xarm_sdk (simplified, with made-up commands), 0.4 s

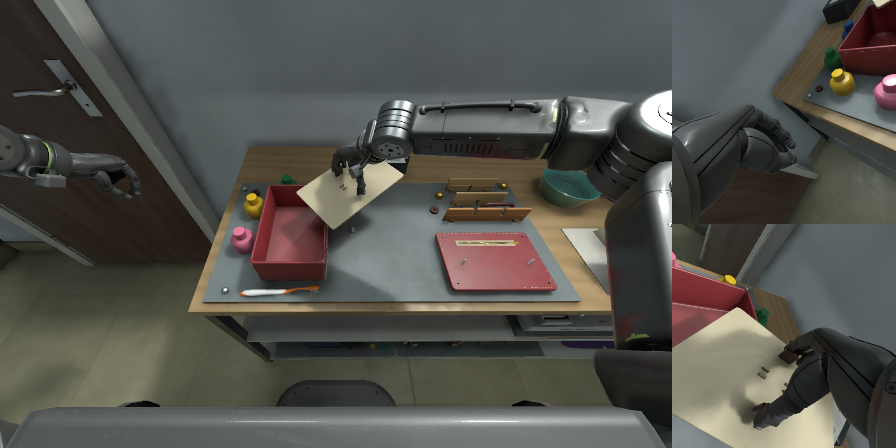R 565 -28 924, 8 -3 -100, 77 63 4, 81, tips 13 -10 103, 17 88 104, 3 86 105, -10 80 102, -23 78 91. L 496 438 944, 0 0 -100, -94 34 0, 3, tips 12 -32 105, 20 -47 105, 6 -47 105, -8 -33 56, -18 -33 50. Base. Head 0 52. Camera 129 1 1310, 61 0 -79, 0 -100 0
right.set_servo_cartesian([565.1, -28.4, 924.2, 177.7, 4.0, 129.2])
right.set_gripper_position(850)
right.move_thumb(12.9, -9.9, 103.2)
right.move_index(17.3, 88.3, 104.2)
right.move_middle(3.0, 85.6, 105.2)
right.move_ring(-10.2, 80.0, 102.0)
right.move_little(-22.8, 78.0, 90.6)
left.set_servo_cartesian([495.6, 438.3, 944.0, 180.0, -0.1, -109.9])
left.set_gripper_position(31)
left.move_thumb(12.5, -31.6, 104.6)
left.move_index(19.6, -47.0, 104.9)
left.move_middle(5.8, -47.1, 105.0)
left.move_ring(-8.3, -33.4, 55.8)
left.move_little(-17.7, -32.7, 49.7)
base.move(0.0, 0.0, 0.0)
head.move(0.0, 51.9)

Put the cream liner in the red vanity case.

right.set_servo_cartesian([537.9, 19.8, 924.8, 176.8, 5.3, 148.0])
right.set_gripper_position(733)
right.move_thumb(11.1, -1.9, 105.2)
right.move_index(17.0, 85.2, 105.2)
right.move_middle(3.3, 81.0, 105.5)
right.move_ring(-10.2, 79.9, 102.1)
right.move_little(-23.4, 80.3, 89.2)
left.set_servo_cartesian([495.6, 438.4, 944.1, 180.0, 0.0, -109.9])
left.set_gripper_position(32)
left.move_thumb(12.3, -32.2, 104.0)
left.move_index(20.0, -46.4, 105.3)
left.move_middle(5.8, -47.2, 105.1)
left.move_ring(-8.3, -33.5, 56.0)
left.move_little(-17.3, -32.7, 50.4)
base.move(-0.1, -0.2, 0.0)
